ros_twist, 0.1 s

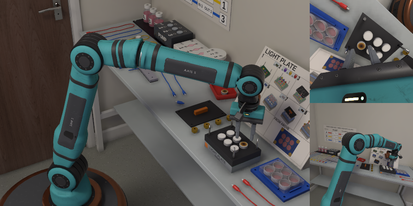R 630 -428 107, 0 0 -100, -78 62 0, 38. Base. Camera -118 -1504 1110, 30 77 -56, 93 -37 -2

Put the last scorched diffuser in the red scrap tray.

twist: {linear: {x: -0.001, y: -0.001, z: -0.030}, angular: {x: 0.00, y: 0.00, z: 0.00}}
gripper: {position: 0.038}
cmd_vel: {linear: {x: 0.000, y: 0.000}, angular: {z: 0.00}}
